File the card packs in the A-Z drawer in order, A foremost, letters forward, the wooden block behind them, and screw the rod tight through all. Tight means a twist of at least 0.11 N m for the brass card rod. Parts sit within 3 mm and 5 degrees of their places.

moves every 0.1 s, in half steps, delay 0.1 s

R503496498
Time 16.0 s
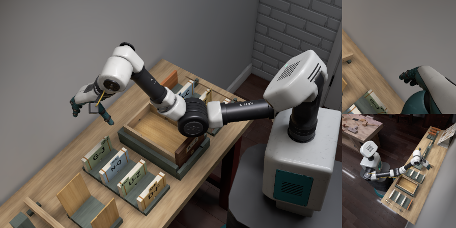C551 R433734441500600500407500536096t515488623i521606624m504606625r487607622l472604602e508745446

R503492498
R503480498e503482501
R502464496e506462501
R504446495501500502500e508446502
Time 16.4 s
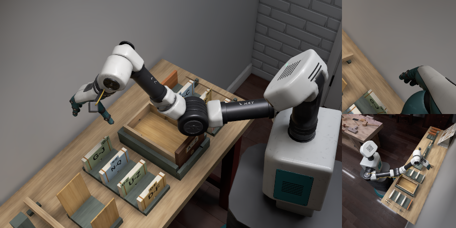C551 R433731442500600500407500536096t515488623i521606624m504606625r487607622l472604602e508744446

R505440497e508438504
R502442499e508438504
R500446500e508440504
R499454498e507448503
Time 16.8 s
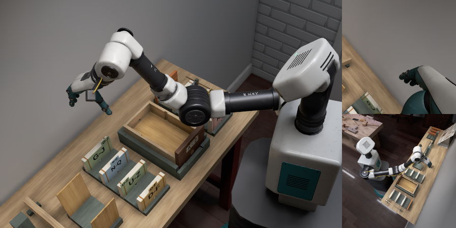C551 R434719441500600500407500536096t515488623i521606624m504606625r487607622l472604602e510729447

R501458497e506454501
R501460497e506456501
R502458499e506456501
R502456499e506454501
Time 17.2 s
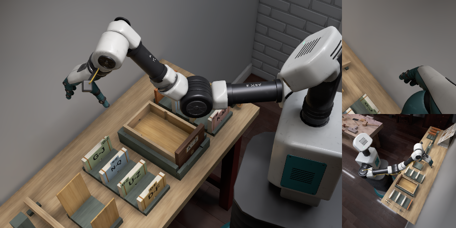C551 R434712441500600500407500536096t515488623i521606624m504606625r487607622l472604602e511722447

R502456499e506452501
R501456497e506452501
R501464497e504460499
R501478497e503474498
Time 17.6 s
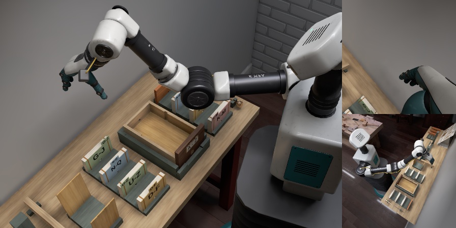C551 R433703441500600500407500536096t515488623i521606624m504606625r487607622l472604602e512712447

hold
R501498497500500500500
hold
hold
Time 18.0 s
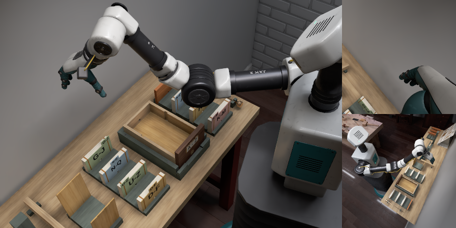C551 R433703441500600500407500536096t515488623i521606624m504606625r487607622l472604602e512710446

R503492498
hold
B500505497
B499516491
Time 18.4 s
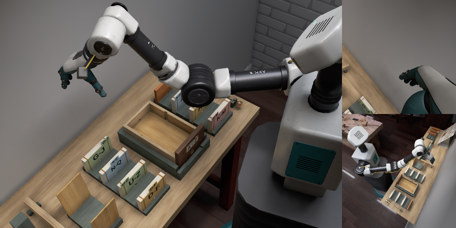C551 R433702442500600500407500536096t515488623i521606624m504606625r487607622l472604602e512709446

B498528485
B497538479
B497546475
B497552472
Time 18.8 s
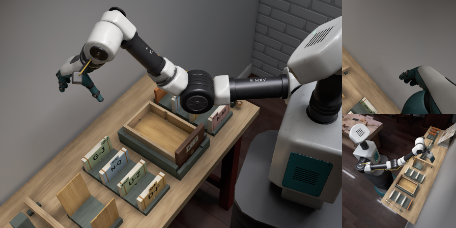C551 R431702437500600500409500541096t515488623i521606624m504606625r487607622l472604602e511709438

B497554471
B497553471
B498549473
B498542477
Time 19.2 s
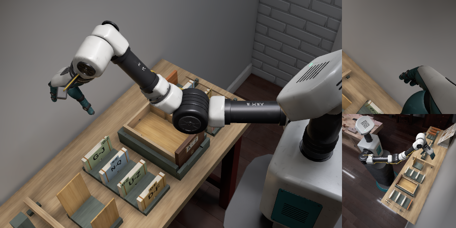C551 R427702427500600500412500548096t515488623i521606624m504606625r487607622l472604602e507709424

B498533481
B498522487
B499511494
hold
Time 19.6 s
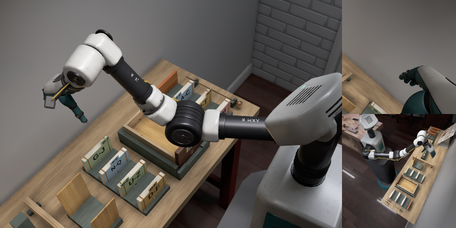C551 R424702422500600500415500553096t515488623i521606624m504606625r487607622l472604602e503709414

hold
hold
hold
hold
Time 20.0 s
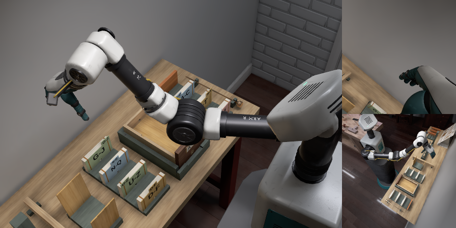C551 R425702424500600500415500553096t515488623i521606624m504606625r487607622l472604602e503709414

hold
hold
hold
hold
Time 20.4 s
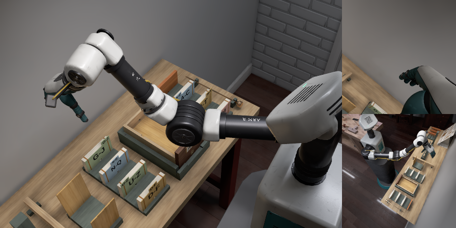C551 R425702423500600500415500553096t515488623i521606624m504606625r487607622l472604602e503709413

R497496514501504509500t500509501i500491501m500491500r500491500l500493504
R494494531503508518500t500512501i500488501m500488500r500488500l500491505
R492492549505514525500t500514501i500487500m500488500r500488500l501491504
R492488562507518532500t500512500i500489500m500488500r500488500l501490504
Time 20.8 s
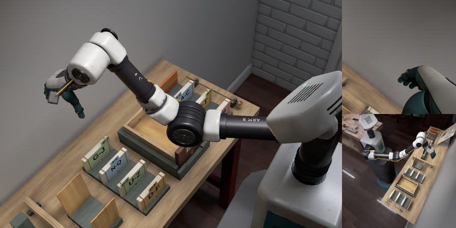C551 R423702427493600501417493556083t515498624i521595625m504596625r488597622l472597606e504712414

R494486569507520534500t500512500i500488500m500488500r500488500l500492502
R498486572507520534500t500512500i500488500m500488500r500488500l500484501
R501486572508520533500t500511500i500488500m500488500r500488500
R506486571509520535500t500510500i500495500m500489500r500489500l500490500
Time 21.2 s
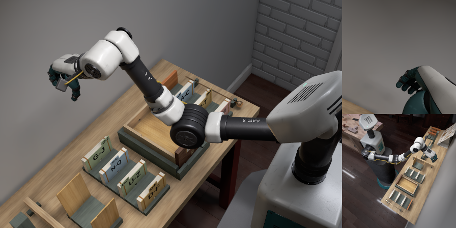C551 R421699442471595508429473565053t515513625i521580625m504581625r488581622l473581609e506720418

R508486572509520535500t500502500i500495500m500495500r500495500l500496500
R513486571508520533500t500502500i500496500m500496500r500497500
R516484572510522532500i500498500m500499500
R518482572511520534500t501513498i500494499m500495499
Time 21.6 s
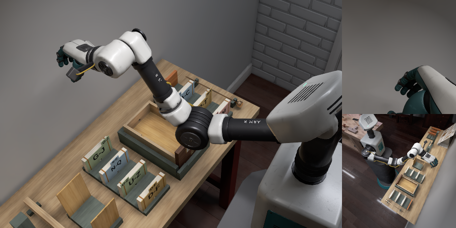C551 R422697457452586518447455572039t515519625i521573625m504573625r488573622l473574609e509728423

R523482572511520534500t500505499i500497499m500498499
R526484572511518534500t500499500i500501500m500501500
R527484571511518534500t499495501i500503501m500502501
R529482570514516534500
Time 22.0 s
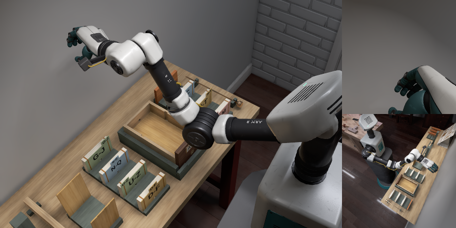C551 R426693473437571531469440573033t515523624i521571625m504572625r488573622l473574609e514736428

R532482570514516534500
R534484571515514536500
R537486572515512536500
R537486572516510537500
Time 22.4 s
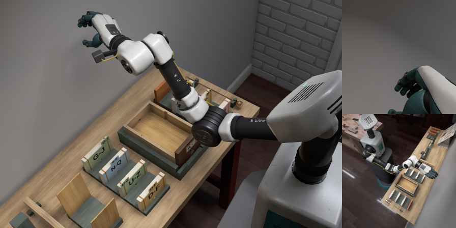C551 R432690488426551544492428569036t515521624i521572626m504572626r488573622l473574609e521743435

R539490570518506536500
R540496572518504536500
R542500575519500535500
R545506576521494534500
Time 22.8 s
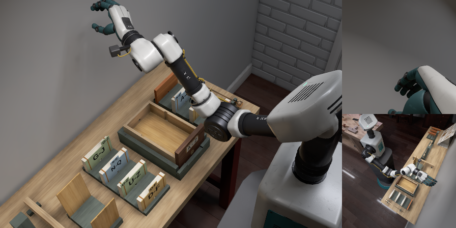C551 R439688503418526551513422561036t515521624i521572626m504572626r488573622l473574609e532748443

R550518575520486530500
R552530576521480527500
R554544572519474521500
R553554563516470513500
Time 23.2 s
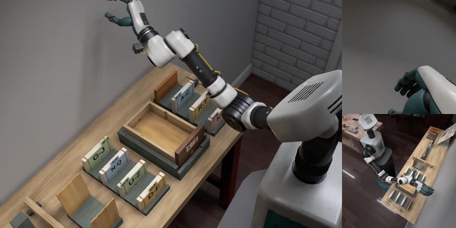C551 R448692519411503545523418551036t515521624i521572626m504572626r488573622l473574609e546752454

R545556547511470505500
R536548531506474498500
R531542520505478497500
R527542515504480495500e534502511
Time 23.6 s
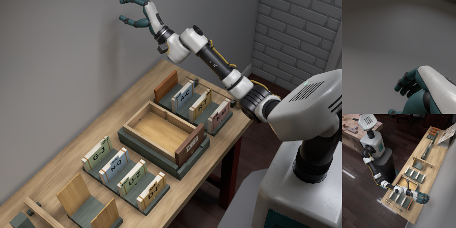C551 R456703528404498527516415550036t515521624i521572626m504572626r488573622l473574609e561752462

R524538510500482493500e524510503
R522532507499484491500e521506502
R521530505498484489500
R518530505499486491500
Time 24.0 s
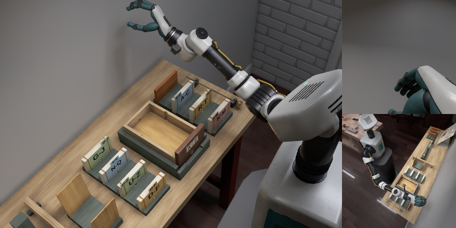C551 R461711530401502515506414550036t515521624i521572626m504572626r488573622l473574609e567752463

R521538505498484489500
R529552504494478485500
R538570503490472475500
R543578499488470472500
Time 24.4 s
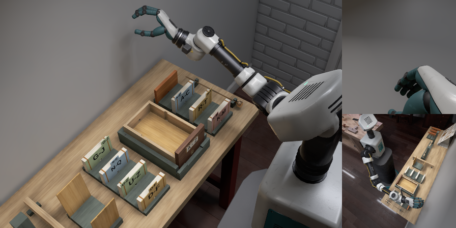C551 R465722531401511502491415553036t515521624i521572626m504572626r488573622l473574609e572751465

R543578495486472469500
R542572490484476470500
R540570487483478468500
R539564483482478466500
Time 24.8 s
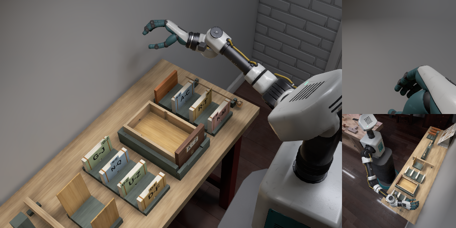C551 R474738530407531482465426557036t515521624i521572626m504572626r488573622l473574609e580750467

R539560483483480465500
R540556480483482465500
R538554478481484465500
R539548476481484465500
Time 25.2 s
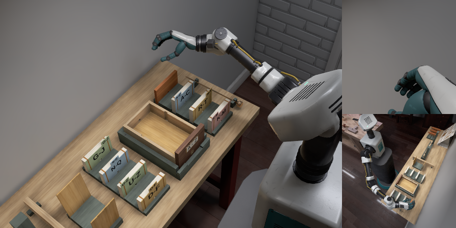C551 R482752527419548466442444559036t515521624i521572626m504572626r488573622l473574609e585749468

R539542476482486464500
R539536476484488463500
R535530473484490463500
R529518475486490469500
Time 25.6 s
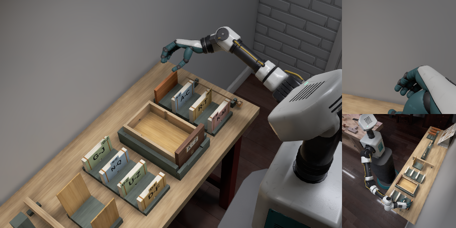C551 R491762521439562451424471558036t515521624i521572626m504572626r488573622l473574609e589748468

R521510481489494476500
R512502489495496486500
hold
hold
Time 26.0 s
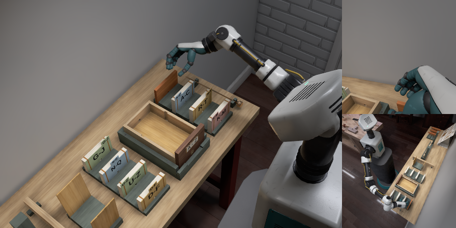C551 R494764519448566446420483557036t515521624i521572626m504572626r488573622l473574609e589748469

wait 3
R501494494
R500492493
hold
hold
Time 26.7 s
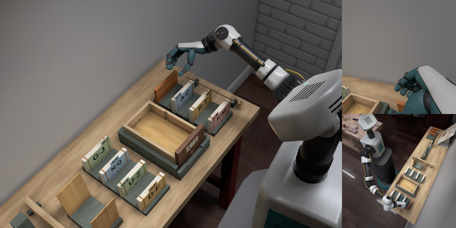C551 R494764519448566446420483557036t515521624i521572626m504572626r488573622l473574609e589748469

hold
R505526494498500497500t500501500i500499500m500499500r500499500l500499500
R510558490496498491500
R514586488494498487500
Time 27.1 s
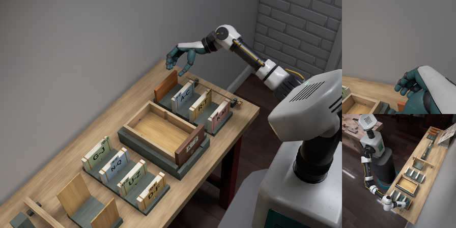C551 R495765518448566446419483557036t515521624i521572626m504572626r488573622l473574609e589748469

R512592489495498486500
R509588492
R505580494
R504570495
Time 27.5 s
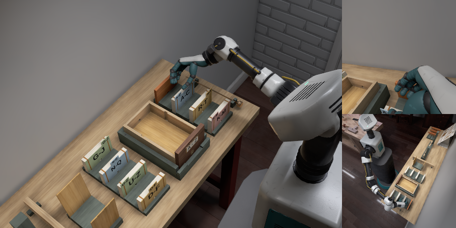C551 R497783517454568443418492556034t515522624i521571626m504571626r488572622l472574609e586752466

R502558496
R501532497
hold
hold
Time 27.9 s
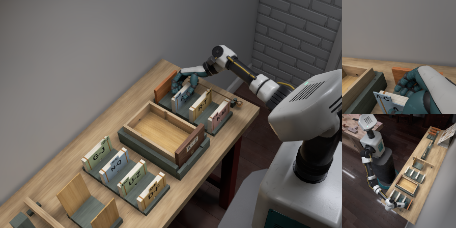C551 R497795517454568443418492556034t515522624i521571626m504571626r488572622l472574609e582755464

hold
R501496497499500498500
Rt500505500i500494500m500494500r500495500l500495500
hold
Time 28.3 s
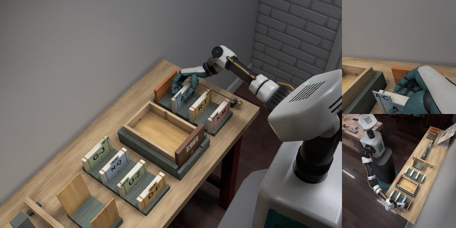C551 R498795517454568443418492556034t515522624i521571626m504571626r488572622l472574609e582755464

Rt500505500i500494500m500494500r500495500l500495500
Rt500505500i500494500m500494500r500495500l500495500
Rt500505500i500494500m500494500r500495500l500495500
Rt500505500i500494500m500494500r500495500l500495500
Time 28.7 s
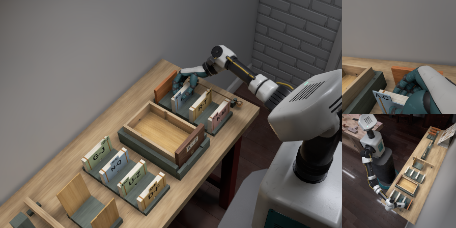C551 R497795517455568442418493556021t515528625i521564626m504564626r488565622l472567609e582755464

Rt500499500i500499500m500494500r500495500l500495500
Rt500507498i500495498m500498499r500492500l500492500
Rt502519494i500490496m500497497
Rt503529490i499486495m500495497
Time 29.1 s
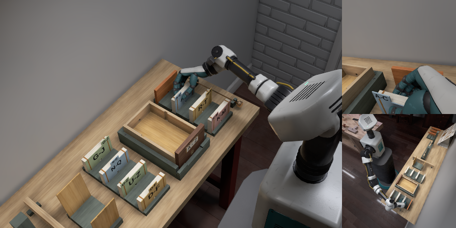C551 R497795517455568442418493556017t515528625i521561626m504559626r488558622l472560609e582755464

R499492496t503531488i499485494m500493496r501495498
R499482496i499484494r501494497
R501466494t502529489
R500438490499500498500m501493497
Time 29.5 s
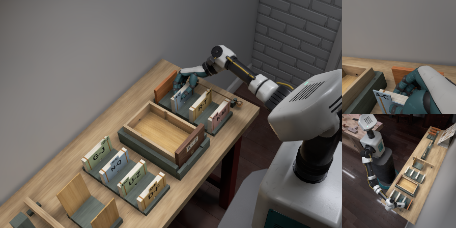C551 R497795517455568442418493556014t516531624i521560626m504559625r488557622l472556609e582755464

R499414484498500494500r500495498
R496398476496500491500
R496394469495500489500
R494404449495498489500
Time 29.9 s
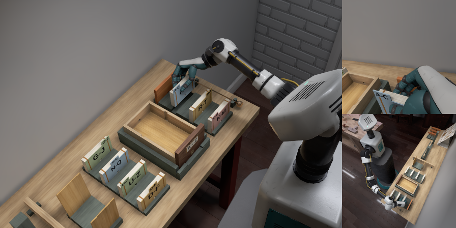C551 R497781514457569441417496556014t516530625i521560626m504559625r487556622l472556609e587753465

R494424429495498489500
R497456405494498492500
R499482393494498492500
R500502388494498492500
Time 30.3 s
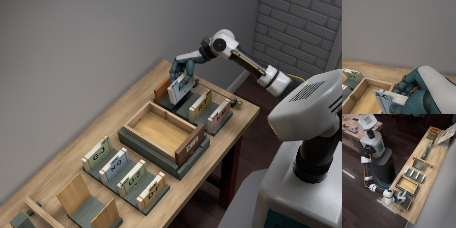C551 R496766502462570439417504556014t516530625i521560626m504559625r487556622l472556609e594751466

R499506386494498492500
R499508386495498493500
R499508389495498493500
R496508389497498492500
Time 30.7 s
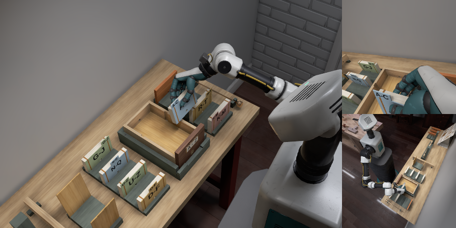C551 R496768480467569436417510555014t516530625i521560626m504559625r487556622l472556609e602756461

R493508395497498492500
R487508411
R483508434
R487502463
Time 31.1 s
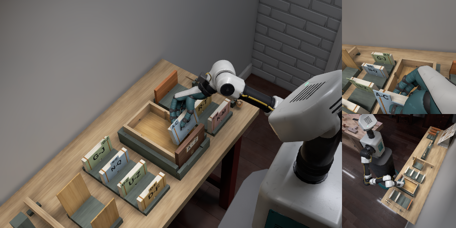C551 R495770458470570435417515554014t516531625i521560626m504559625r487556622l472556609e597769447

R493498486
Rt501529488r501494498
hold
hold
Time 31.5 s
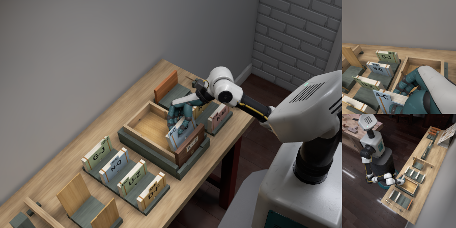C551 R494771455470570435417515554014t515531625i521560626m504559625r487556622l472556609e595771445

hold
hold
R498500497
hold
Rr501493497
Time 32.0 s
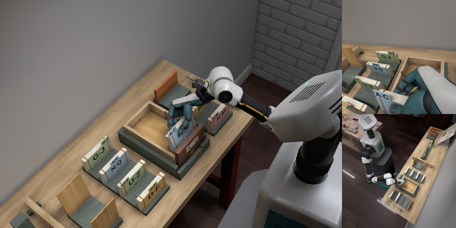C551 R494771455470569434417515554014t516531624i521561626m504559625r487556622l472556609e595771445

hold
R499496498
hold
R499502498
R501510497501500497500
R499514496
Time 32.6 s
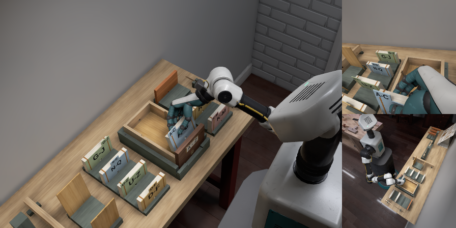C551 R494771455470569434417515554014t516531624i521561626m504559625r487556622l472556609e595771444

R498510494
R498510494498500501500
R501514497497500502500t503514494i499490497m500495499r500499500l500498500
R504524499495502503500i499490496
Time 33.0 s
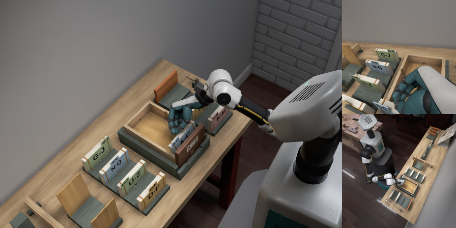C551 R494774455471570434417516554000t514546619i521553623m504554623r488550620l472556609e594773442

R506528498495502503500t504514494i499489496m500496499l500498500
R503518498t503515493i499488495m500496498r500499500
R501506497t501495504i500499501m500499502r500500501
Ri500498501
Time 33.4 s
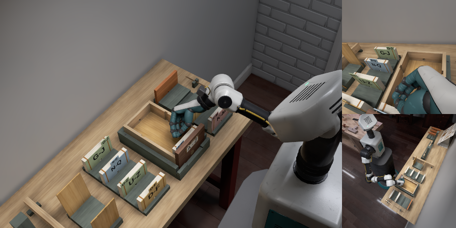C551 R495779455469567432417516554000t514546620i521553624m504552623r488551620l472554609e598773441

Rt501497503m500498501
Ri500498500m500500499
R499478498504498502500t501498500i500502500m500503500r500503501l500502500
R499454496507496507500t500490501i500512501m500512501r499512501l499509501
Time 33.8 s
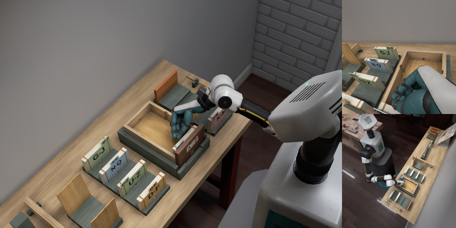C551 R495779455469567432417516554000t515541624i521553626m504551625r488551621l472553609e598773441

R495440486512494511500t500482501i500512500m500518501r500516501l500517501
R490442471516492513500t500483500i500516500m500515500r500517500l500514500
R479460452516490513500i500510499m500510499
R471482433516490513500m500504500l501506499
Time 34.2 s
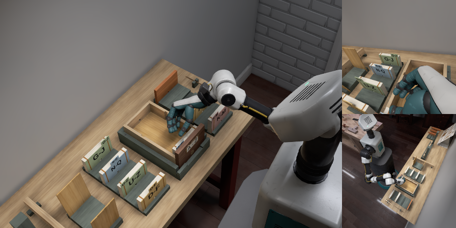C551 R494770453467570436415507552026t515526625i521566626m504568626r487567622l472568610e598771443

R471496430514492513500
R475500439511494509500
R485502461506496505500
hold
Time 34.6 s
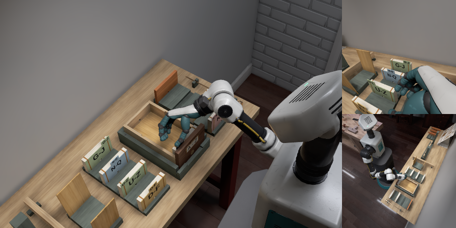C551 R489768441465573441412495547035t515522624i521572625m504572626r487572622l473574609e585781425

R499498498501500502500
hold
hold
B500502499
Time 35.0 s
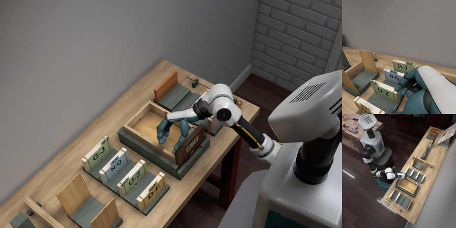C551 R488768440464573442412493546035t515521624i521572625m504572626r487572622l473574609e583782422

B501510496
B502524492
B503538487
R491496487 B504549482
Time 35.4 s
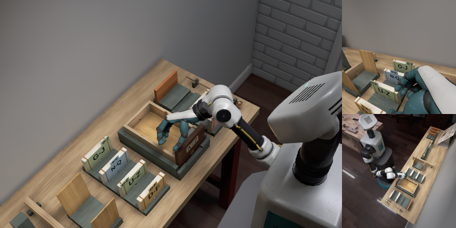C551 R487768438463573442412493547035t515521624i521572625m504572626r487572622l473574609e580782417

B505556480
B506559479
B505555480
B505548482
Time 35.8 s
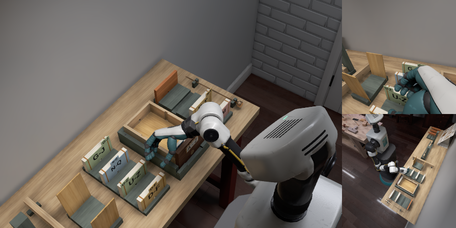C551 R476768421460573445415492552035t515521624i521572625m504572626r487572622l473574609e569782397

B504538486
B502525491
B500511496
hold
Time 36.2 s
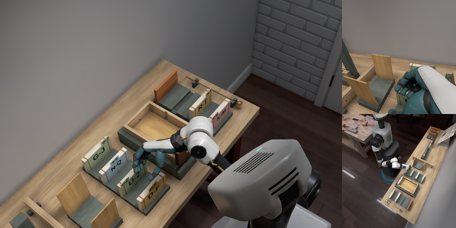C551 R468768412458573447417493556035t515521624i521572625m504572626r487572622l473574609e562782385

hold
hold
hold
hold
